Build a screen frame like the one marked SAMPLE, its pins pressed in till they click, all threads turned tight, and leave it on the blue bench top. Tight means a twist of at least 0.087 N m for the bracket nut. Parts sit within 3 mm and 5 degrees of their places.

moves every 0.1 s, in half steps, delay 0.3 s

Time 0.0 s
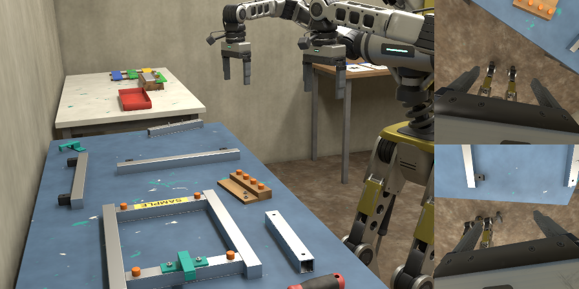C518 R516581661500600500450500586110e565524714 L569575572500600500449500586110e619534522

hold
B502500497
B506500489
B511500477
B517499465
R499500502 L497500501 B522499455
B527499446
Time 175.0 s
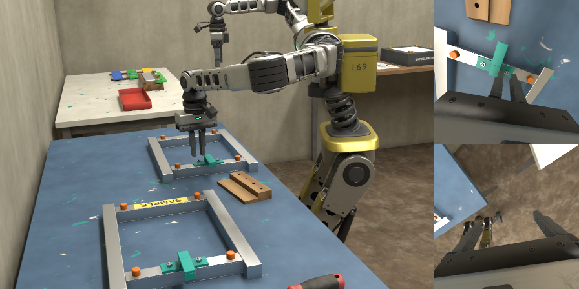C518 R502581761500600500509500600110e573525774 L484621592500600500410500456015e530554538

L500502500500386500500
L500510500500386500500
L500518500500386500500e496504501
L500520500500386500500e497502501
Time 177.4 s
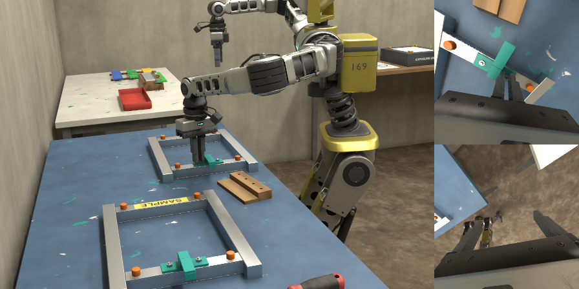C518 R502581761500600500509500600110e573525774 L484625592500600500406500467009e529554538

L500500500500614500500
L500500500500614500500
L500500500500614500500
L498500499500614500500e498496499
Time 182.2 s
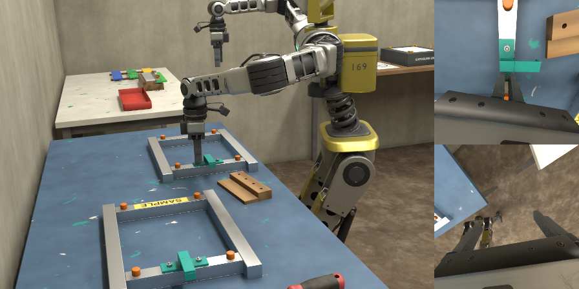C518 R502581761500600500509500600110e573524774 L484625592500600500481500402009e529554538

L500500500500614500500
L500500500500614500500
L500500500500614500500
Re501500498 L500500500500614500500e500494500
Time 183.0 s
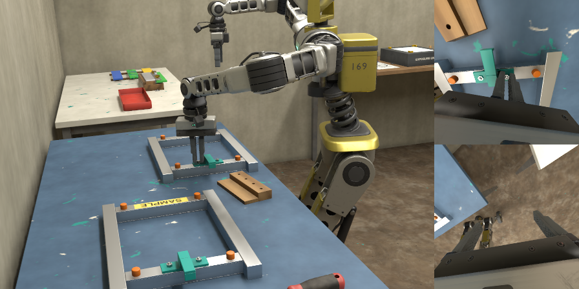C518 R502581761500600500509500600110e573524774 L484625592500600500402500519009e529554538

L500500500500614500500e503496499
L500500500500614500500
L500500500500614500500
L500500500500608500500
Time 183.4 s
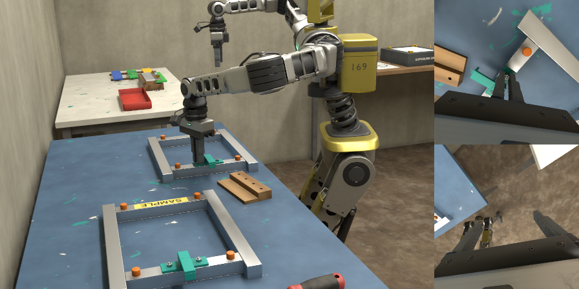C518 R502581761500600500509500600110e573524774 L484625592500600500448500586009e529554538

L500500500500568500500
L500500500500526500500
Le499494502
hold
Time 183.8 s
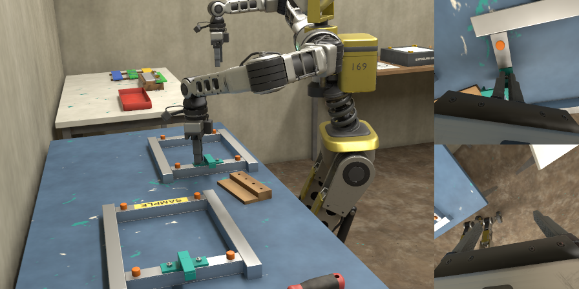C518 R502581761500600500509500600110e573524774 L484625592500600500524500597009e529554538

hold
L500500500500498500510
L500500500500500500506
L500500500500500500500
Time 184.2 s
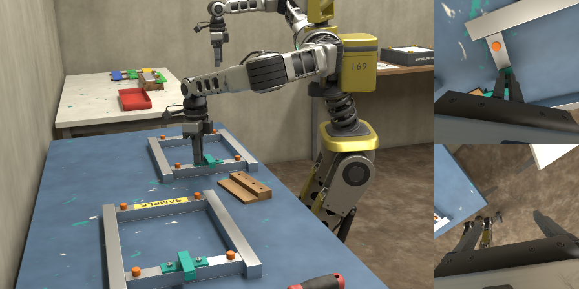C518 R502581761500600500509500600110e573524774 L484625592500600500529500596009e529553538

hold
L500498500500492500500
L500490500500454500500
L500482500500412500500
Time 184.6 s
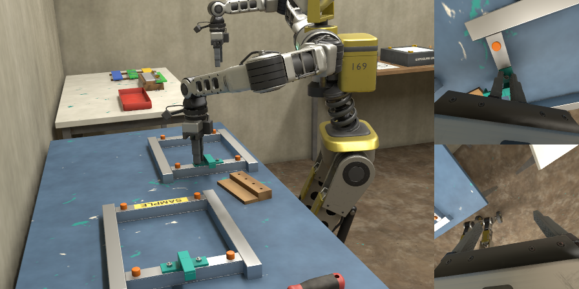C518 R502581761500600500509500600110e573524774 L484625592500600500528500596015e529553538

L500478500500390500500
L500480500500386500500e503490499
L500488500500386500500e503492497
L500496500500386500500e503496497
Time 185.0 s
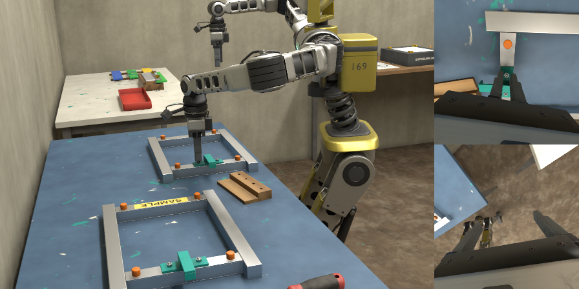C518 R502581761500600500509500600110e573524774 L484622592500600500475500597015e529553538

L500500500500386500500
L500500500500386500500
L500500500500386500500
L501500498500386500500e503494499
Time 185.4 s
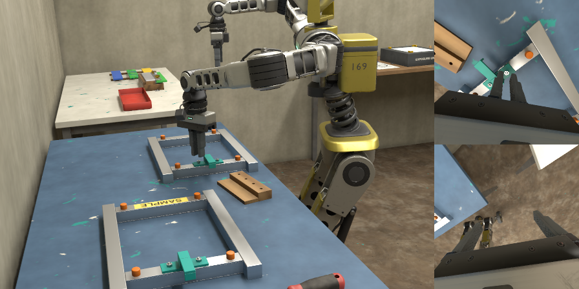C518 R502581761500600500509500600110e573524774 L484621592500600500411500546015e529552538

L500500500500386500500
L499500502500386500500
L500500500500386500500
L501500498500386500500
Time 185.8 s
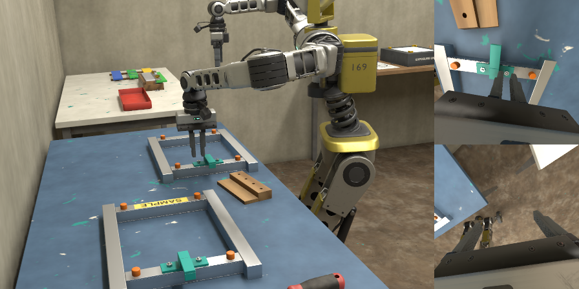C518 R502581761500600500509500600110e573525774 L484621592500600500406500465015e529552538

L500500500500386500500
L500502500500386500500e500496500
L500510500500386500500
L500516500500386500500
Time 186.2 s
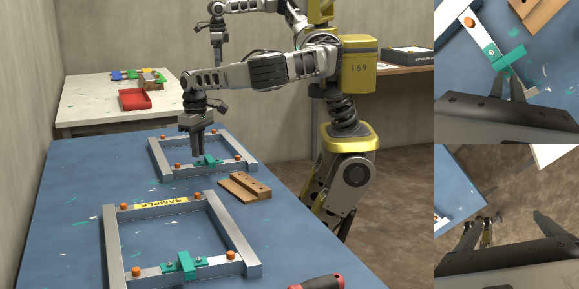C518 R502581761500600500509500600110e573525774 L484621592500600500453500411015e529552538

L500522500500386500500
L498520499500394500500
L500514500500432500500
L500506500500474500485
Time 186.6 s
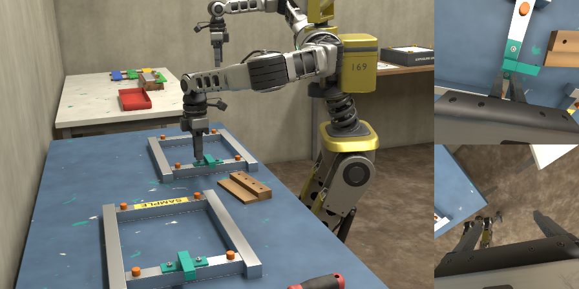C518 R502581761500600500509500600110e573524774 L484623592500600500535500406015e529553538

hold
hold
hold
hold
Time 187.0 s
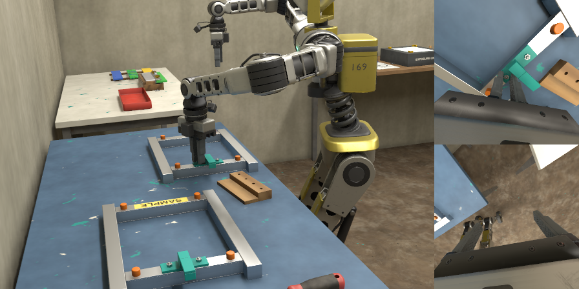C518 R502581761500600500509500600110e573524774 L484625592500600500569500428015e529555538

hold
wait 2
L500500500500508500500
L500500500500546500500e497492501
Re499506502 L500500500500588500500
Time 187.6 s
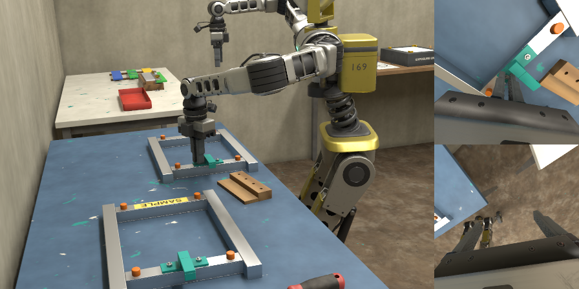C518 R502581761500600500509500600110e573524774 L484625592500600500569500428009e529554538

L500500500500608500500e499494502
L500500500500614500500
L500500500499614502500
L500500500499614502500
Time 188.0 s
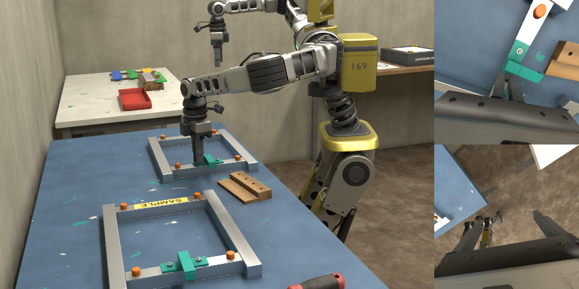C518 R502581761500600500509500600110e573525774 L484625592500600500523500403009e529554538

L500500500500614500500
L500500500500614500500e499496502
L500500500500614500500
L500500500500614500500
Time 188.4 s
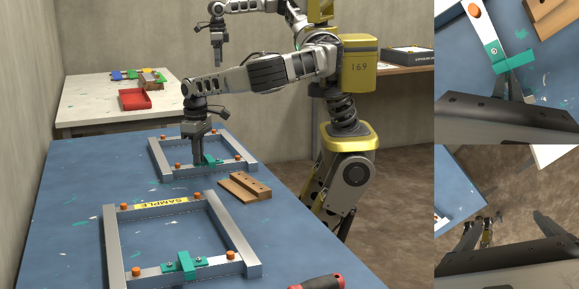C518 R502581761500600500509500600110e573525774 L484626592500600500443500418009e529554538

L500500500500614500500
L500500500500614500500e499496502
L500500500500614500500
L500500500500614500500
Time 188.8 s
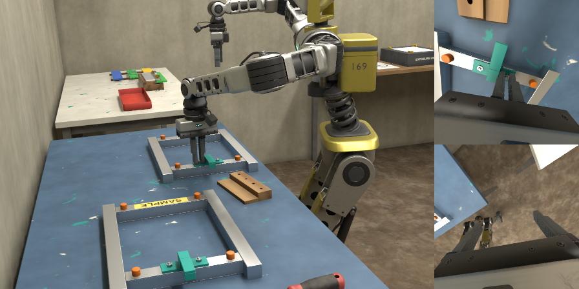C518 R502581761500600500509500600110e573525774 L484626592500600500401500488009e529554538

L500500500500614500500
L498500499500614500500e499494502
L498500499499614502500
L498500499499614502500
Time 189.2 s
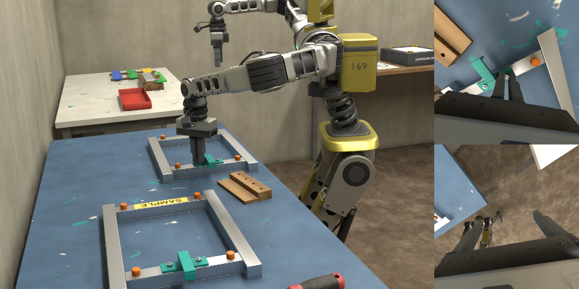C518 R502581761500600500509500600110e573525774 L484626592500600500424500565009e529553538

L500500500500614500500
L500500500500606500500
L500500500500568500500
L500500500500526500500
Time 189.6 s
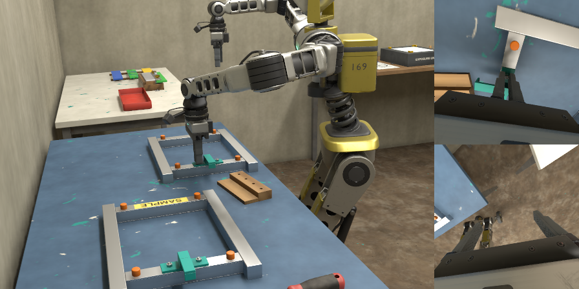C518 R502581761500600500509500600110e573525774 L484626592500600500498500600009e529553538

hold
hold
L500500500500500500510
L500500500500500500506
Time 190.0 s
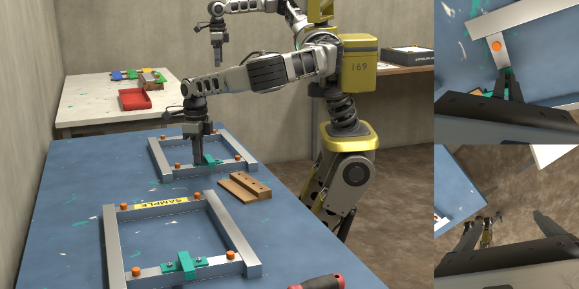C518 R502581761500600500509500600110e573525774 L484626592500600500528500596009e529553538

hold
hold
L500498500500492500500
L500490500500454500500e499488502
L500480500500412500500
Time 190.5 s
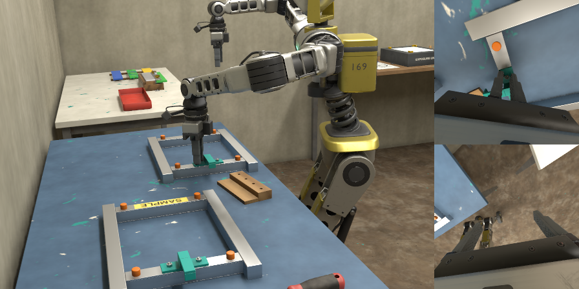C518 R502581761500600500509500600110e573525774 L484626592500600500528500596015e529553538

L499476502500390500500
L500478500500386500500
L500488500500386500500
L500496500500386500500
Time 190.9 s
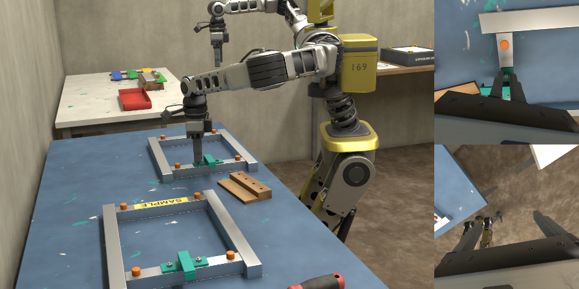C518 R502581761500600500509500600110e573525774 L484623592500600500496500600015e529552538

L500500500500386500500e500496500
L500500500500386500500
L500500500500386500500
L500500500500386500500
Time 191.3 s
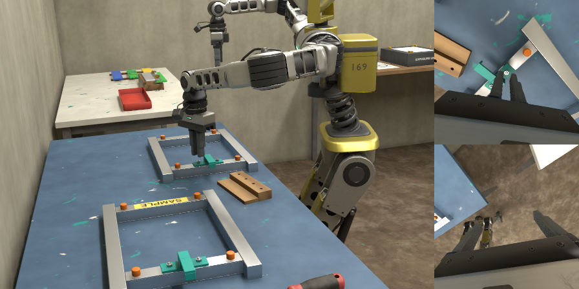C518 R502581761500600500509500600110e573525774 L484621592500600500423500564015e529552538

L501500498500386500500e499494502
L500500500500386500500
L500500500500386500500
L500500500502386501500
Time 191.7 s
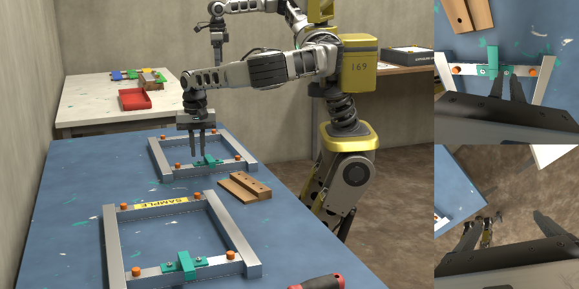C518 R502581761500600500509500600110e573525774 L484620592500600500401500486015e529552538

L500500500500386500500
L500502500500386500500
L500510500500386500500e497496503
L500518500500386500500
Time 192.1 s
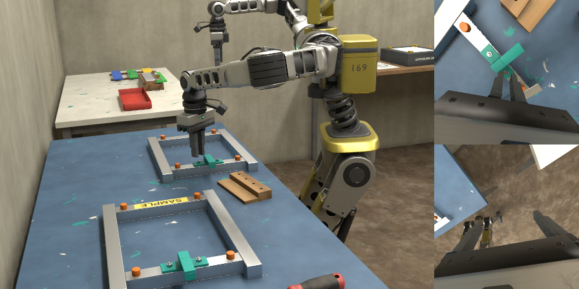C518 R502581761500600500509500600110e573525774 L484621592500600500454500411015e529552538

L500522500500386500500
L500524500500394500500
L500514500500432500500
L500504500500474500485
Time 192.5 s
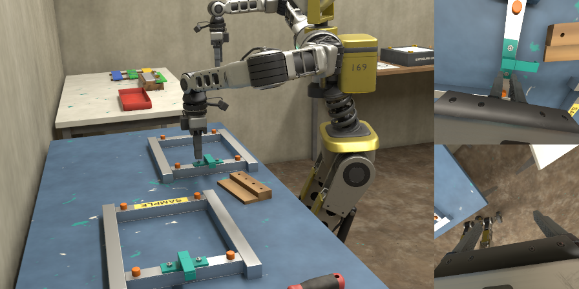C518 R502581761500600500509500600110e573525774 L484622592500600500525500403015e529551538

hold
hold
hold
L500500500500508500500
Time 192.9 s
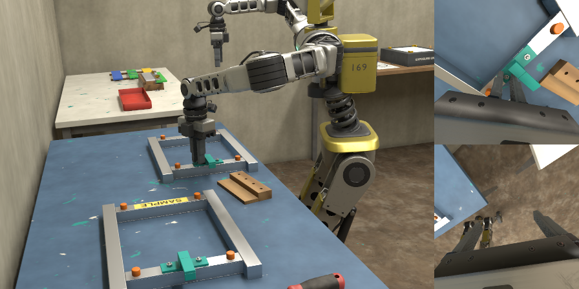C518 R502581761500600500509500600110e573525774 L484626592500600500569500428014e529553538

L500500500500546500500
L500500500500588500500
L500500500500610500500e500498500
L500500500500614500500
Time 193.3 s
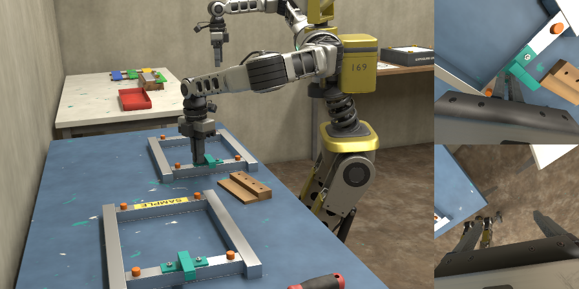C518 R502581761500600500509500600110e573525774 L484626592500600500565500424009e529553538

L500500500500614500500
L500500500500614500500e499492502
L500500500500614500500
L500500500500614500500
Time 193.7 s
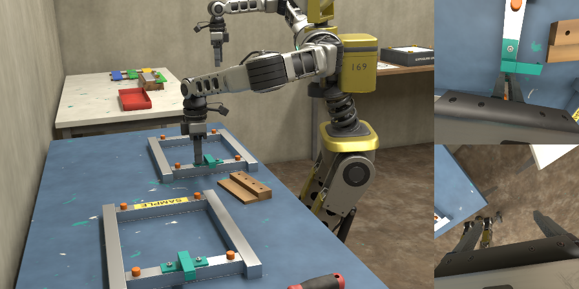C518 R502581761500600500509500600110e573525774 L484626592500600500491500400009e529553538

L500500500500614500500
L500500500500614500500
L500500500500614500500
L500500500500614500500e500494500
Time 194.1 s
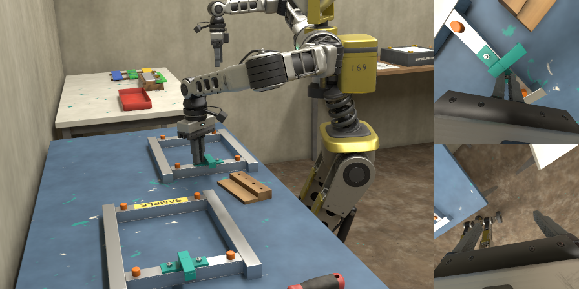C518 R502581761500600500509500600110e573525774 L484626592500600500427500432009e529552539

L500500500500614500500
L500500500500614500500
L500500500500614500500
L500500500500614500500e500498500
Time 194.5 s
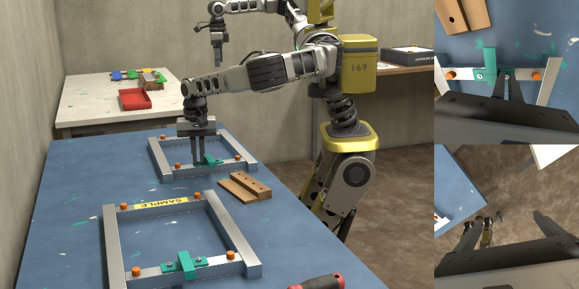C518 R502581761500600500509500600110e573525774 L484626592500600500400500509009e529553539

L500500500500614500500
L500500500500614500500
L500500500500614500500
L500500500500606500500e499494502
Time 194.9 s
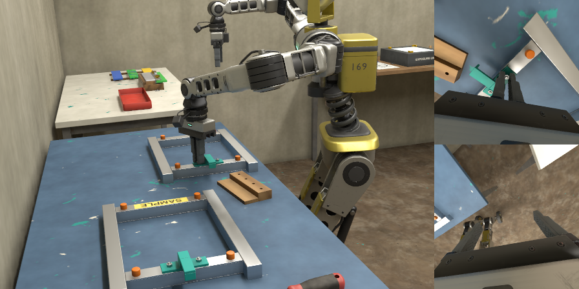C518 R502581761500600500509500600110e573524774 L484626592500600500448500586009e529552539

L500500500500568500500
L500500500500526500500
hold
hold
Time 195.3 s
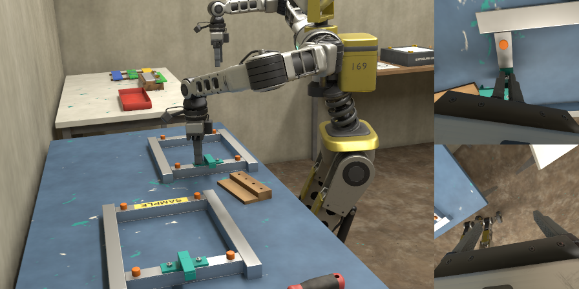C518 R502581761500600500509500600110e573525774 L484626592500600500523500597009e528552539

L500500500500500500510
L500500500500500500506
hold
hold
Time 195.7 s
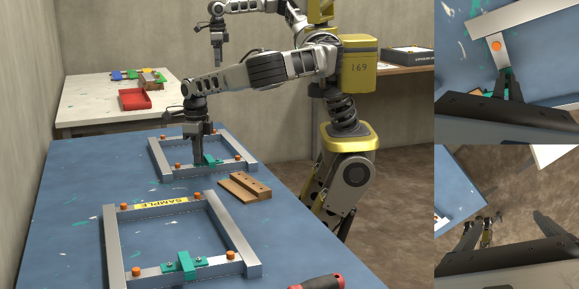C518 R502581761500600500509500600110e573525774 L484626592500600500528500596014e529552539

L500498500500492500500
L500490500500454500500
L500482500500412500500
L500476500500390500500
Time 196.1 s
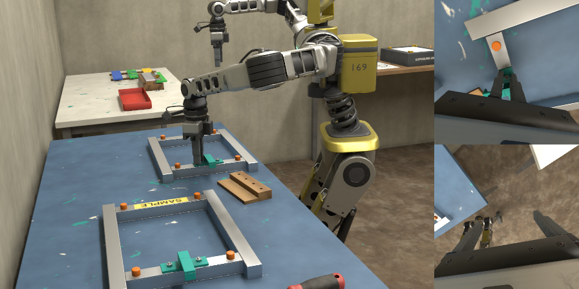C518 R502581761500600500509500600110e573525774 L484626592500600500526500597015e529552539

L500476500500386500500e503490499
L500486500500386500500e499488502
L500496500500386500500
L500500500500386500500
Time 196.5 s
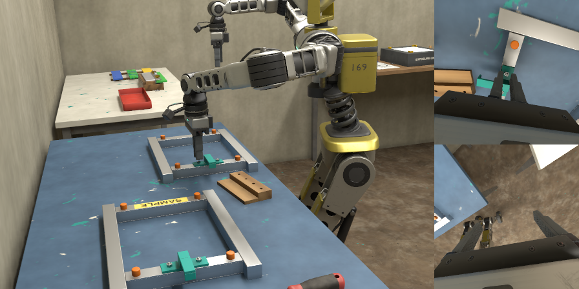C518 R502581761500600500509500600110e573525774 L484621592500600500456500590015e529551538

L500500500500386500500
L498500499500386500500
L498500499500386500500e500496500
L500500500500386500500
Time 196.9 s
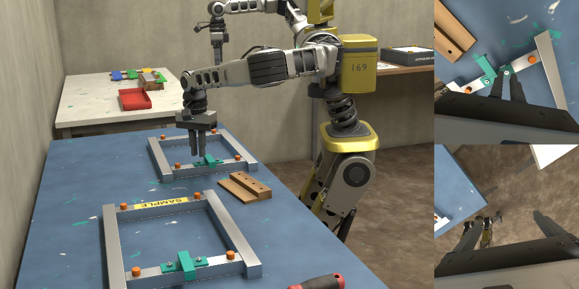C518 R502581761500600500509500600110e573525774 L484621592500600500404500527015e529550538

L500500500500386500500
L500500500500386500500
L500500500500386500500
L502500501500386500500e500498500
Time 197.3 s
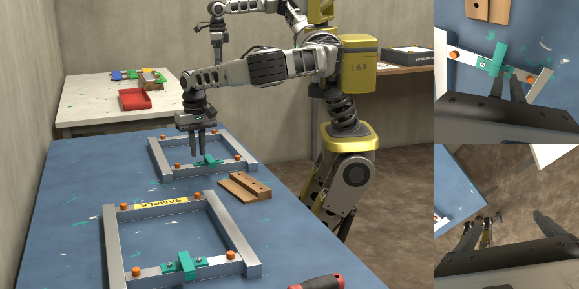C518 R502581761500600500509500600110e573525774 L484620592500600500415500447015e529550538

L500502500500386500500
L500510500500386500500
L500520500500386500500e497506501
L500524500499386502500e497500503
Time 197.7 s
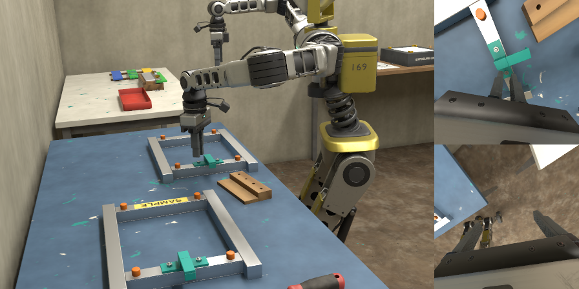C518 R502581761500600500509500600110e573525774 L484620592500600500483500401015e529551538

L500524500500394500500
L500514500500432500500
L500504500500474500485
hold
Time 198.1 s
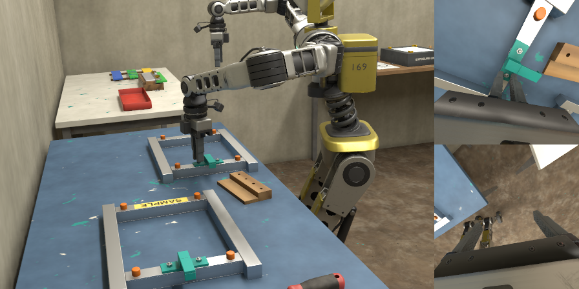C518 R502581761500600500509500600110e573525774 L484625592500600500560500420015e529552539

hold
hold
L500498500500508500500
L500498500500546500500
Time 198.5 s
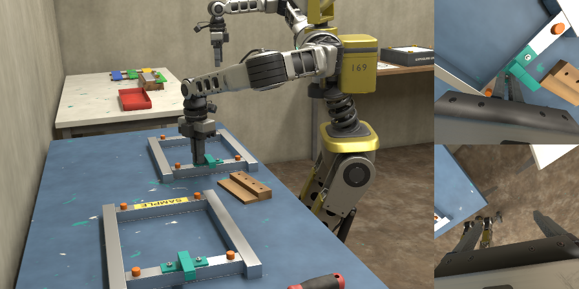C518 R502581761500600500509500600110e573525774 L484626592500600500569500428009e529552539

L499500502500588500500
L500500500500610500500
L500498500500614500500e500496500
L500498500500614500500
